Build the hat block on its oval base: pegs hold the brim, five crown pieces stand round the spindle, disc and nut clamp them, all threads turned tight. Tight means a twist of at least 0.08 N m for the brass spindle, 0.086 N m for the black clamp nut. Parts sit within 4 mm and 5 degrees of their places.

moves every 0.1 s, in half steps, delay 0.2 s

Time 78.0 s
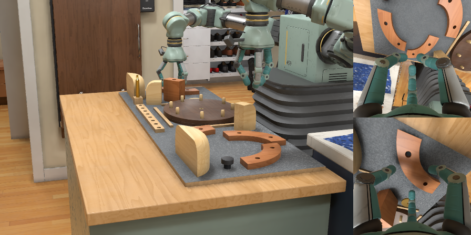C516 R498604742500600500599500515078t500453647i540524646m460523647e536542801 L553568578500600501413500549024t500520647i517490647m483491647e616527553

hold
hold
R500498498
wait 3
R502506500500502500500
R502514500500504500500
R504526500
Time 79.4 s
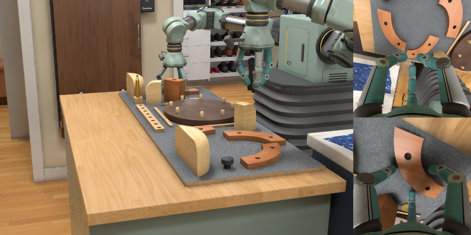C516 R498610741500600500599500513078t500453647i540524646m460523647e536545801 L553568578500600501413500549024t500520647i517490647m483491647e616527553

hold
R502498500t500504500i497498500m504498500
Rt500512500i490494500m511494500
Rt500512500i490494500
Rt500513500i490494500m511494500
Rt500504500i499499500m505497500
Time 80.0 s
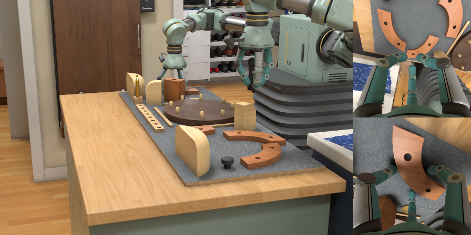C516 R498611741500600500599500513064t500461647i535520647m466520647e535546800 L553568578500600501413500549024t500520647i517490647m483491647e616527553

Rt500505498i492495498m507497498
Rt500510496i484490494m513494495
Rt500514495i478487492m517492493
Rm516495494
Ri480487493m514498495
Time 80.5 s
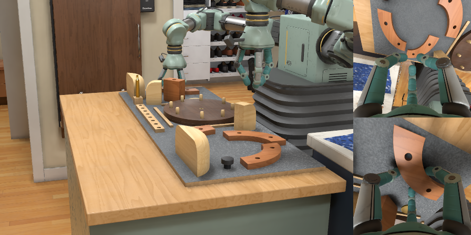C516 R498611741500600500599500513054t500466646i534520647m472514646e535546800 L553568578500600501413500549024t500520647i517490647m483491647e616527553

Ri481487493m514501496
Ri481486493
Ri481486493m514502496
hold
hold
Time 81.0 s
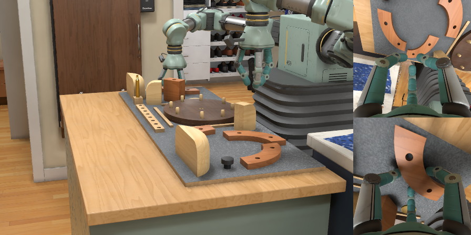C516 R498611741500600500599500513051t500468646i534521647m474512645e535546800 L553568578500600501413500549024t500520647i517490647m483491647e616527553

R502486502t500509497i481485493m514502496
R502472500500502500500
R501444492500506500500
R502422480500514500500
R500402460500530500500i478486493m512501497
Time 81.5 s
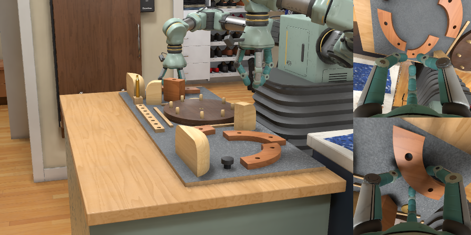C516 R498610741500600500599500513052t500469645i536520647m475514645e536545801 L553568578500600501413500549024t500520647i517490647m483491647e616527553

R500398440500544500500
R498402419500560500500
R497412407500568500500m511502498
R496426399502574500500
R496438397500576500500
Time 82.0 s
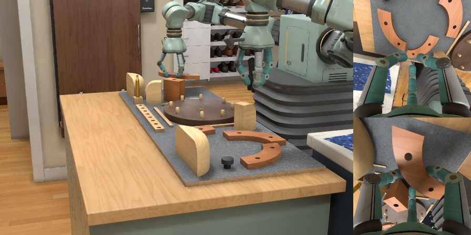C516 R498591731500600500599500486052t500469645i537519647m476515645e531535791 L553568578500600500413500549024t500520647i517490647m483491647e616527553

R497450393500580500500
R497458391500582500500t501508498i478487493
R497470389500584500500
R497480387500584500500
R497498389500584500500
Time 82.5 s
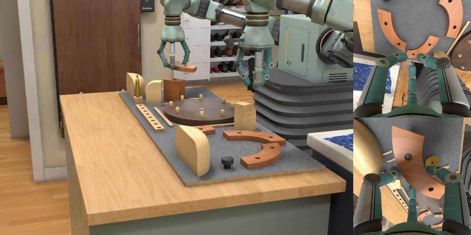C516 R496579709500600501577500436052t500469645i537520647m476515645e522530771 L553568578500600500413500549024t500520647i517490647m483491647e617527553

R497514391500582500500
R496536401500576500500
R499554413498566502500
R499574436498552502500
R500584456498536502500
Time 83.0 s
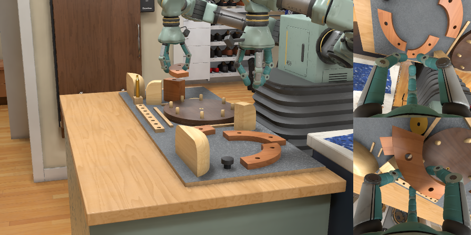C516 R496580688501600501534501406052t500469646i536520647m476515646e518532754 L553568577500600501413500549024t500520647i517490647m483491647e617527553

R500580476498522500500
R501566490
R502540498
R502518502
hold
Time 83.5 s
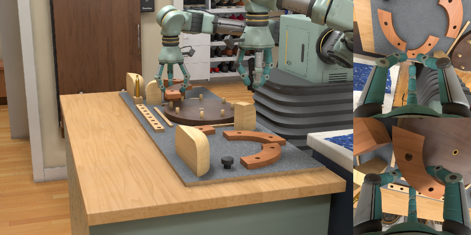C516 R495596678501600500508500400052t500469646i536520647m476515646e515544746 L553568577500600501413500549024t500520647i517490647m483491647e617527553

Rt501507498i477487492m511502497
hold
R502498502
hold
hold
R502498504
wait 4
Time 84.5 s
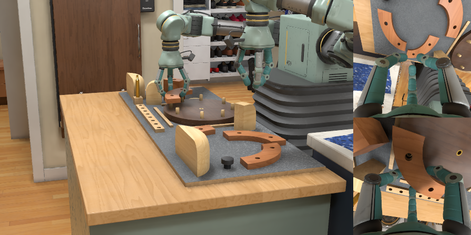C516 R495599678501600500508500400052t500469646i536520647m475515646e515546746 L553568577500600501413500549024t500520647i517490647m483491647e617527553

R502500504500504500500
R501502506498510500500
R501506506496512500500
R501508506
R502508504498504500500
R500508504
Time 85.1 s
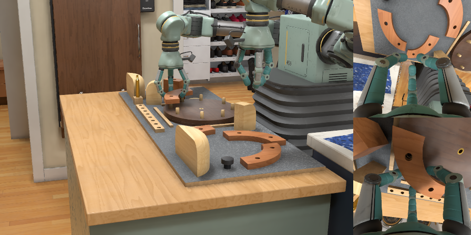C516 R495600679501600499503499400052t500469646i536520647m475515646e515548747 L553568577500600501413500549024t500520647i517490647m483491647e617527553

R500508502
R500510502
R502510502
R502510502
R502510502
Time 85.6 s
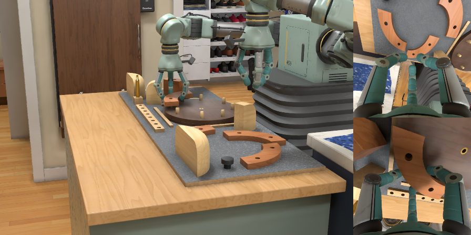C516 R495602679501600499503499400052t500469646i536520647m475515646e515549747 L553568577500600501413500549024t500520647i517490647m483491647e617527553

R502508502
R504508502
R504508502
R502508502
R502508502
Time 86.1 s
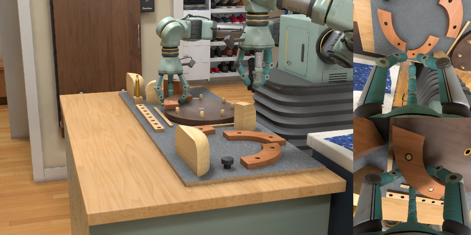C516 R495605679501600499503499400052t500469646i536520647m475515646e515551747 L553568577500600501413500549024t500520647i517490647m483491647e617527553

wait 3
R502500502t501505498i482490495m507500498
Rt500502500i494496499m503500500
Rt500499500i501500500m500501500
Rt500498500i502501500m498502500
Rt500497500i502501500m497502500
Rt500496500i503502500m496503500
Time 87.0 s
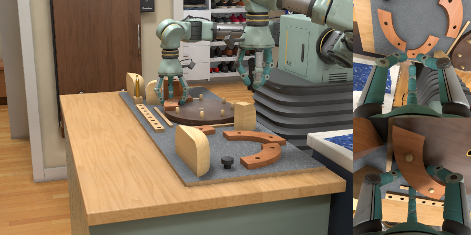C516 R495606679501600498503498400055t500468646i538521647m474515646e514552747 L553568577500600501413500549024t500520647i517490647m483491647e617527553

Rt500487500i509506500m487507500
Rt500488501i510507500m488507501
Ri509506500
Ri504503499m496502500
R502494502i499500500 L500498504500498500500t500503500i503499500m497498500
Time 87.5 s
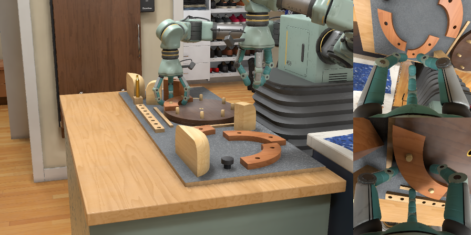C516 R495606679501600498503498400076t500456646i545526647m464521646e515552747 L553568577500600501413500549024t500520647i517490647m483491647e617527553

R502478502i496498500m499500500 L487506511500488500500t500512500i510494500m490494500
R502458504i495497500 L468518519500476500500t500520500i517490500m483490500
R503434512i494496500 L443536530500458500500t500523500i520488500m480488500
R505418527i495497500 L422552540500442500500
R507406553 L405564549500430500500t500508499
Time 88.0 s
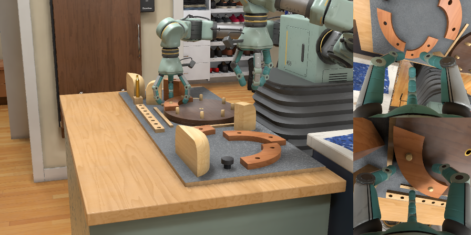C516 R495604679501600499503498400082t500453647i546527646m460523647e515550747 L551569578500600501410500544045t500531647i526485647m474485647e615528553

R512404580 L398568552498426500500e392544533
R515410608 L396572554498424500500
R519418627502500500500 L398574554498424500500
R520430641 L400576554500424502500
R523438647 L402576550500428502500
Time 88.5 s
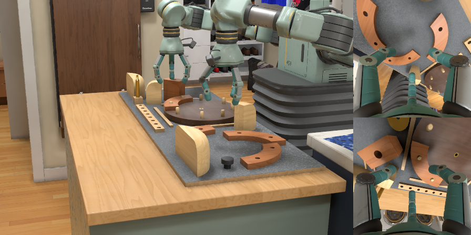C516 R497585692501600498503498400078t500453647i541524646m459523647e518537762 L530583588501600500400501494077t500547646i540477647m460477647e591536560

R523448649 L413574545500434502500
R523454651 L426570539500444502500
R523460651502500500500 L447558529500458502500
R523464647 L464548518500472502500
R522470635 L483528508
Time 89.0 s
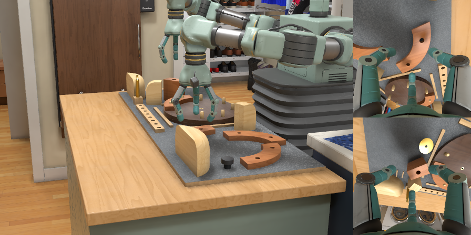C516 R500574719500600499503499400078t500453647i541524646m459523647e527532783 L512598596501600500412501452078t500547646i540476647m460477647e577545569

R518474616 L494514503
R515482590
R511486565
R508492537
hold
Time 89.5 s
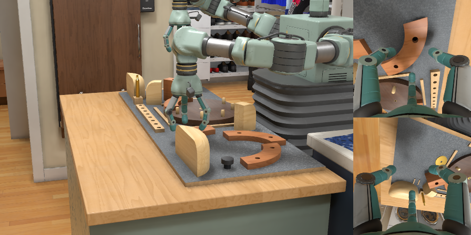C516 R503569746500600499503499400078t500453647i541524646m459523647e541531802 L508604599500600500419500442078t500547646i540476647m460477647e573550572

hold
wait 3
R502496498 L504496498
R502496496 L504496496
hold
hold
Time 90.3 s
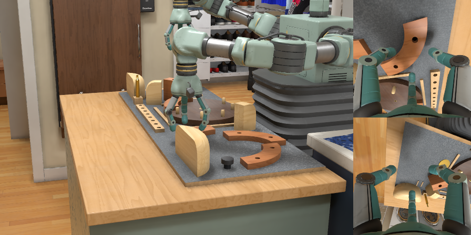C516 R504568751500600500503500400078t500453647i541524646m459523647e543531805 L508604599500600500419500442078t500547646i540476647m460477647e573549572

hold
hold
L502506498500498500500
L502516498
L502528498
L502534498
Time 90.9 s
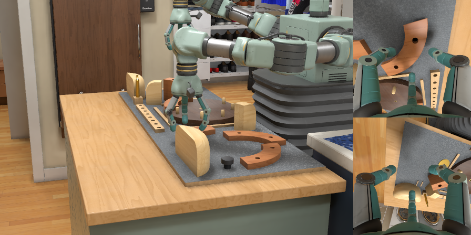C516 R504568751500600500503500400078t500453647i541524646m459523647e543530805 L508605598500600500419500441078t500547646i540476647m460477647e573549571

L502530500
L502524500
L502514500
hold
hold
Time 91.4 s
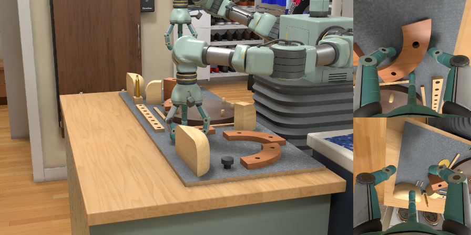C516 R504568750500600500503500400078t500453647i541524646m459523647e543530805 L508611598500600500419500441078t500547646i540476647m460477647e573554571

Lt500496500i496502500m504502500
Lt500488500i490506500m510506500
Lt500488500i490506500m511506500
Lt500488500i489506500m511506500
Lt500491500m501501499
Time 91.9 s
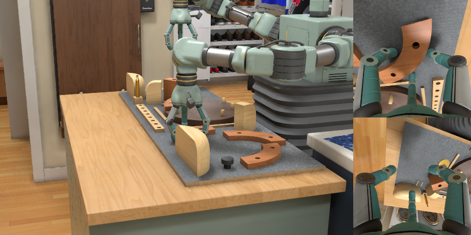C516 R504568751500600500503500400078t500453647i541524646m459523647e543530805 L508611598500600500419500441061t500538647i534480647m467481647e573554571

Lt500497499i492505498m506503498
Lt500493497i484510494m513506495
Lt500488495i479513491m519509493
L502498500500500502500m517506494
Li481512493m515502496
Lm513498497
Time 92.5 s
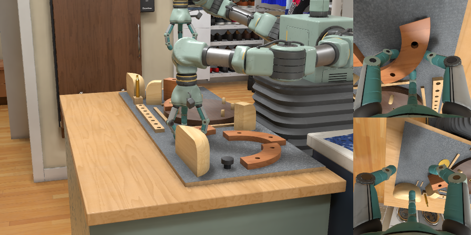C516 R504568751500600500503500400078t500453647i541524646m459523647e543530805 L508612598501600500419501441052t500533646i533480647m472487645e573554571

Li480513493m513497497
Lt500491497
hold
Li480514493m514496497
L504492498
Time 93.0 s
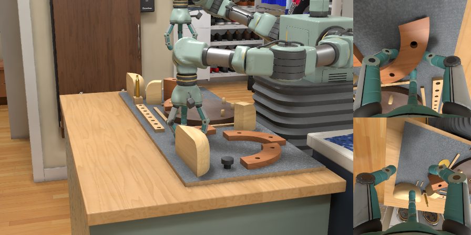C516 R504568751500600500503500400078t500453647i541524646m459523647e543530805 L507612598500600500419500441050t500531645i534480647m474488645e573554571

L504480498
L504464502500496500500
L503448508500490500500
L502436520500476500500t500493498i479514493m512497497
L504432537500456500500
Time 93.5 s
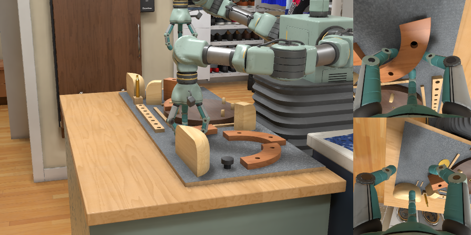C516 R504568750500600500503500400078t500453647i541524646m459523647e543530805 L508610598500600500419500441050t500531645i536480647m475486645e573553571

L505436553500438500500
L507446565500422500500t501493498m511496497
L509458571500412500500
L508468575500406500500
L508478577500404500500e466514537
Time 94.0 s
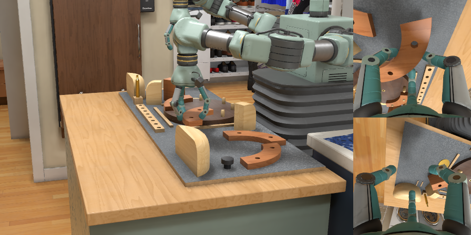C516 R504568751500600500503500400078t500453647i541524646m459523647e543530805 L508597606500600500442500419051t500531645i537481647m476486645e571547574

L508484577500404500500t501494498i477513492m510497498e464522541
L508492577500404500500
L509500573500406500500
L509508567500416500500
L508516555502430500500e475524532
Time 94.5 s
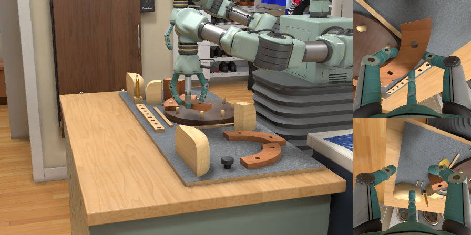C516 R504568751500600500503500400078t500453647i541524646m459523647e543531805 L509593623500600499512499401051t500530645i537481647m476485645e563550582

L506522539502450500500e486522519
L506526523502470500500
L505524511
L504516502
L502504500500498500500
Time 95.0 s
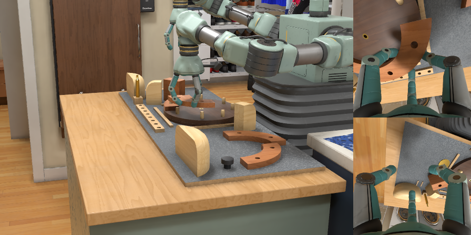C516 R504568751500600500503500400078t500453647i541524646m459523647e543530805 L510597633500600500551500414051t500530645i537481647m476485645e560555586

hold
hold
hold
hold
L502500496502496502500
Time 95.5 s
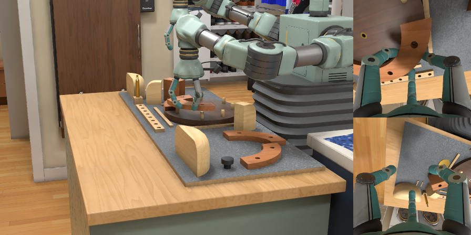C516 R504568751500600500503500400078t500453647i541524646m459523647e543530805 L510599633500600500552500415051t500530645i537481647m476485645e560555586

L505502494504494502500
L505504494504490502500t501494499i476512492
L505502494504490502500
L502504496504492502500
L502508496
L502510498
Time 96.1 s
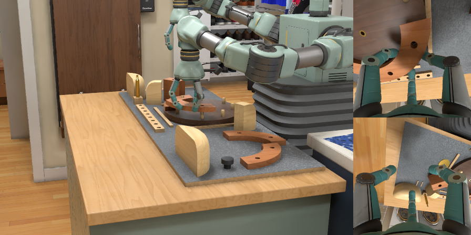C516 R504568751500600500503500400078t500453647i541524646m459523647e543530805 L510600632499600502557502418051t500530645i536480647m476485645e561558585

L502508496
L502508498
L502508498
L504510498
L504510500
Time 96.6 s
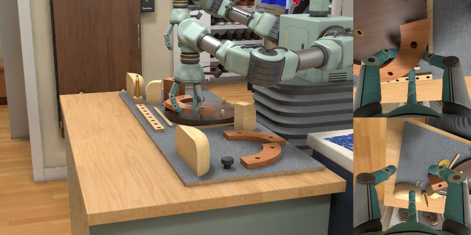C516 R504568751500600500503500400078t500453647i541524646m459523647e543530805 L510602632498600502557503418051t500530645i536480647m476485645e562560584

L504510498
L502510500
L502508500
L502508500
L502506498
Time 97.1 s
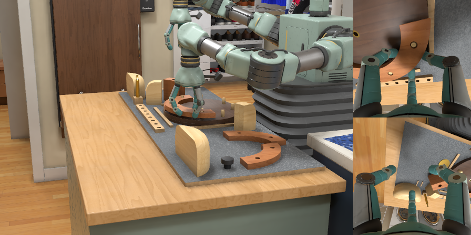C516 R504568751500600500503500400078t500453647i541524646m459523647e543530805 L510605632498600502557503418051t500530645i536480647m476485645e562561584

L504506498
hold
hold
hold
hold
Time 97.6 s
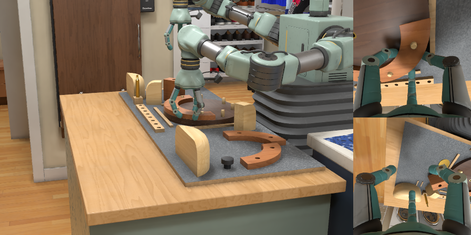C516 R504568751500600500503500400078t500453647i541524646m459523647e543530805 L510606632498600502557503418051t500530645i536480647m476485645e562562584

hold
L502500498t500497499i488507497m505499499
Lt500501500i500500501m501500500
Lt500502500i501499500m499499500
Lt500503500i502499500m498498500
Lt500504500i502498500m497497500
Lt500510501i506496500m489493501
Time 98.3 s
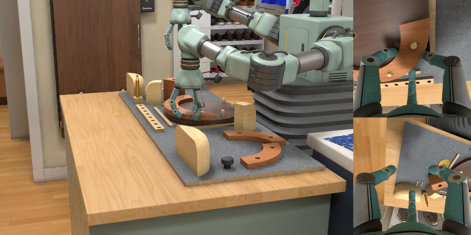C516 R504568751500600500503500400078t500453647i541524646m459523647e543530805 L510606632498600503557503418054t500532645i538478647m474485646e562562584

Lt500512501i510494500m487493501
Lt500510501i511494500
Li509495499
hold
L502488500i503498499
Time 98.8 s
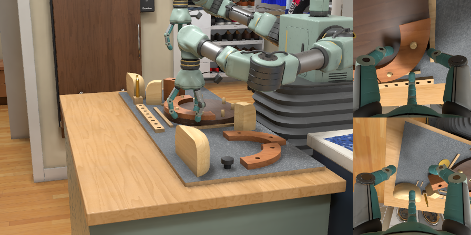C516 R504568751500600500503500400078t500453647i541524646m459523647e543530805 L510606632499600503557503418080t500545647i546473647m462477647e562563584

L502468500i499500500m499500500
L506446497500502500500t500501500i495502501
L515432489500508500500i495503501
L535424475500520500500i495503500
L556420459498536502500i496503500
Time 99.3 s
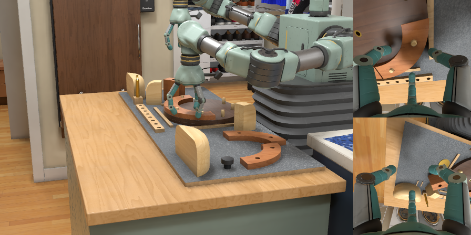C516 R504568751500600500503500400078t500453647i541524646m459523647e543530805 L511600632499600502556503417082t500547647i547473647m460477647e562558584

L578424444498550502500i496503500
L595432433498560502500i497502500
L606446426500566500500
L610458423500570500500
L611472421498572498500i499500500
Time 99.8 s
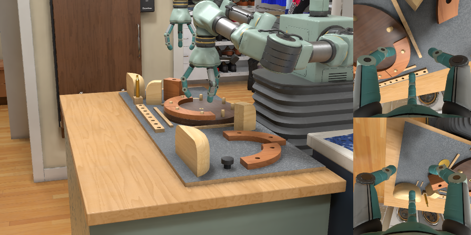C516 R504568751500600500503500400078t500453647i541524646m459523647e543530805 L523587623498600502530502405078t500547647i542476647m460477647e570549575

L611484421498574500500
L613500421498574498500
L612516423498572498500
L604536428498566498500
L591554437498558500500
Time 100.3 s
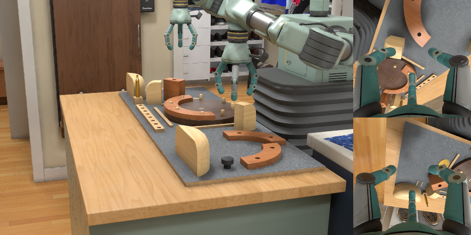C516 R504568751500600500503500400078t500453647i541524646m459523647e543530805 L546583607499600502479501402078t500547647i541476647m460477647e591543559

L572572449498548500500
L554584463498536500500
L534584477498522500500
L521572488498512500500
L511550495
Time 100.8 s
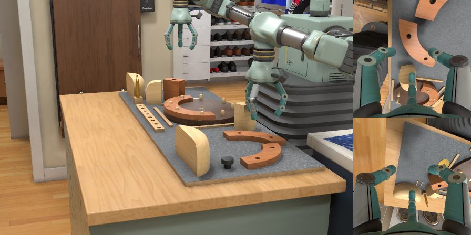C516 R504568750500600500503500400078t500453647i541524646m459523647e543530805 L562596596499600501445500416078t500547647i541476647m460477647e613549550

L506526499500502500500
L502510500
hold
hold
hold
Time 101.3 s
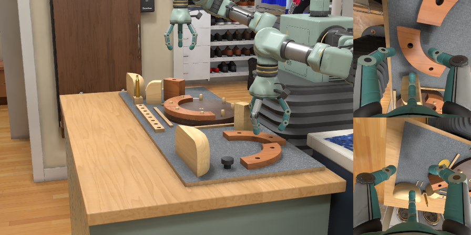C516 R504568750500600500503500400078t500453647i541524646m459523647e543530805 L564605595499600501442500418078t500547647i541476647m460477647e617554549

hold
hold
hold
L500498502
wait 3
L504506502
L504514502
L506526503
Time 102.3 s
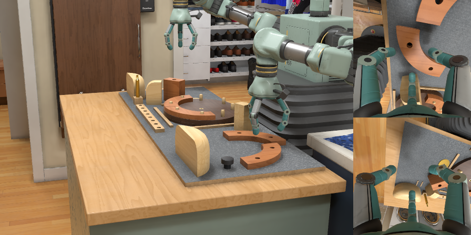C516 R504568750500600500503500400078t500453647i541524646m459523647e543530805 L563605595499600501443500418078t500547647i541476647m460477647e616554549

L504530500498500500500
L504528500
L502520500
L502512500500500500500
hold
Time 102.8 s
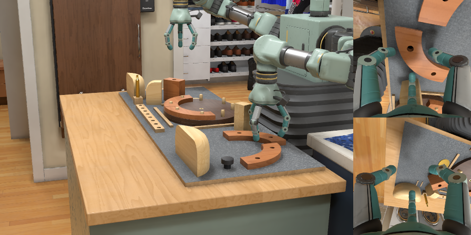C516 R504568750500600500503500400078t500453647i541524646m459523647e543530805 L564611595500600500442500418078t500547647i541476647m460477647e617556549

L502500500
Lt500496500i496502500m504502500
Lt500488500i490506500m510506500
Lt500488500i490506500m510506500
Lt500488500i490506500m511506500
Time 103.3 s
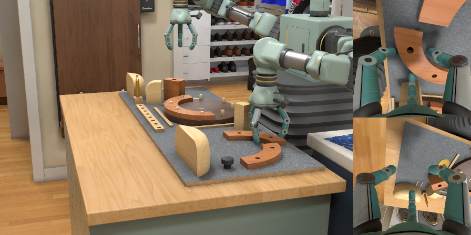C516 R504568750500600500503500400078t500453647i541524646m459523647e543530805 L564611595500600500442500418069t500542647i537478647m464479647e617557549

Lt500501500i493504500m500500499
Lt500494498i495504498m506505498
Lt500487496i489508496m512509496
Lt500482495i485511494m517512494
Li487511494m514512494
Li491511495m509512495
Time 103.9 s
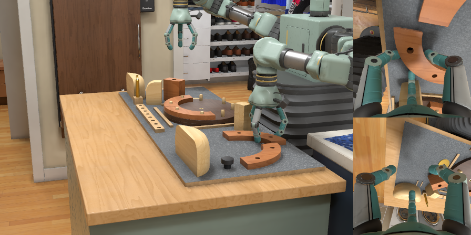C516 R504568750500600500503500400078t500453647i541524646m459523647e543530805 L564611595500600500442500418053t500537647i528482646m472481646e617557549

Lt500483495i494512496m506513496
Li495513497
Lm505514497
hold
Li496513497m504514497
L502492500
L502480500
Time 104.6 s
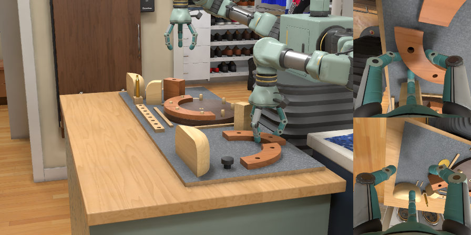C516 R504568750500600500503500400078t500453647i541524646m459523647e543530805 L564611595500600500442500418050t500538647i525483645m476483645e617557549

L500456502500502500500i497513497m503514497
L500428504500504500500
L497402512500510500500i498513498m502515497
L494382521500520500500
L488378537500534500500
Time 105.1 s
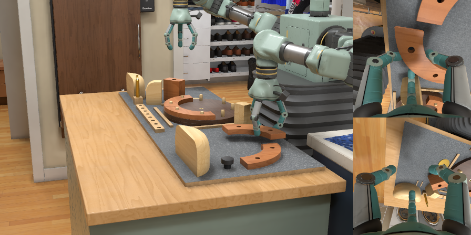C516 R504568750500600500503500400078t500453647i541524646m459523647e543530805 L563604595500600500441500419050t500539647i525484645m475483645e616554549

L481382550500548500500i499513497m502513497
L475398564500562500500
L472418576500572500500
L470440581500580500500
L467458587500584500500
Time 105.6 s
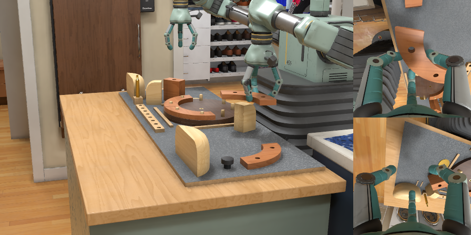C516 R504568750500600500503500400078t500453647i541524646m459523647e543530805 L559580606500600500417500444050t500540647i525484645m475484645e603539554

L465476589500586500500
L465494591500588500500
L465510589502588500500
L467526587502586500500
L467544583502582500500
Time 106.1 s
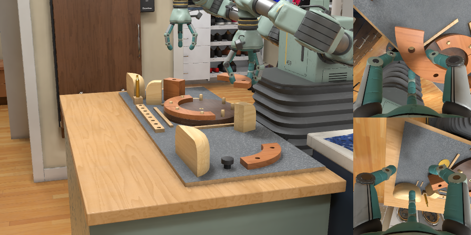C516 R504568750500600500503500400078t500453647i541524646m459523647e543530805 L552575622500600500400500495050t500540647i525484645m475484645e589533562

L470562577502576500500
L475576566502566502500
L481584550502550502500
L491582533500534502500
L496570518
